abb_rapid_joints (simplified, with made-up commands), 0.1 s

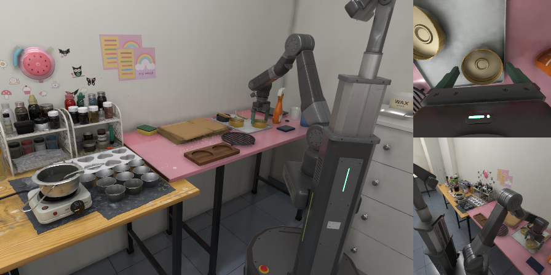R joints -34 39 83 0 59 -7, 518 234 819, 0 0 -100, 67 -75 0, 110. Torso joints 327. Base. Camera -1077 441 1292, 93 7 -36, 9 -99 5
MoveAbsJ [-34.3,38.6,83.0,-0.1,58.5,-7.4], v10, fine, tool0;
g_MoveTo 110.0;
Set_torso [326.6];
Set_base [0.0,0.0,0.0];

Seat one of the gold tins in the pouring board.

MoveAbsJ [-34.3,39.1,83.3,-0.1,57.7,-7.4], v50, fine, tool0;
Set_base [0.1,0.0,0.0];
